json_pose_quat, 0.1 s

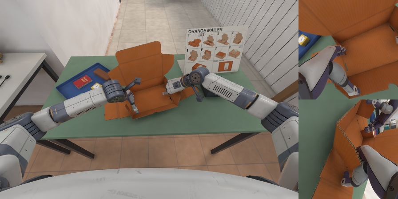R 593 -135 829, 52 -3 -85, -22 96 -17, 23, tips 16 20 106, 17 73 108, 6 43 74, -10 40 66, -21 39 60. L 488 81 841, -15 -41 -90, -90 -31 29, 96, tips 15 21 118, 21 -117 118, 4 -114 121, -13 -116 117, -29 -112 97. Base. Head 0 55. Camera 122 0 1404, 58 0 -82, 0 -100 0
{"right": {"position": [0.593, -0.135, 0.829], "rotation": [0.266, -0.133, 0.953, -0.053], "gripper": 0.023, "thumb": [0.016, 0.020, 0.106], "index": [0.017, 0.073, 0.108], "middle": [0.006, 0.043, 0.074], "ring": [-0.010, 0.040, 0.066], "little": [-0.021, 0.039, 0.060]}, "left": {"position": [0.488, 0.081, 0.841], "rotation": [0.215, 0.809, -0.544, 0.052], "gripper": 0.096, "thumb": [0.015, 0.021, 0.118], "index": [0.021, -0.117, 0.118], "middle": [0.004, -0.114, 0.121], "ring": [-0.013, -0.116, 0.117], "little": [-0.029, -0.112, 0.097]}, "base": [0.000, 0.000, 0.000], "head": [0.003, 0.953]}

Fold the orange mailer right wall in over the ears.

{"right": {"position": [0.591, -0.136, 0.829], "rotation": [0.267, -0.132, 0.953, -0.053], "thumb": [0.017, 0.021, 0.106], "middle": [0.006, 0.043, 0.075]}, "left": {"position": [0.488, 0.080, 0.841], "rotation": [0.221, 0.807, -0.545, 0.060], "index": [0.008, -0.109, 0.120], "middle": [0.022, -0.118, 0.119], "ring": [-0.013, -0.116, 0.116], "little": [-0.028, -0.112, 0.097]}}
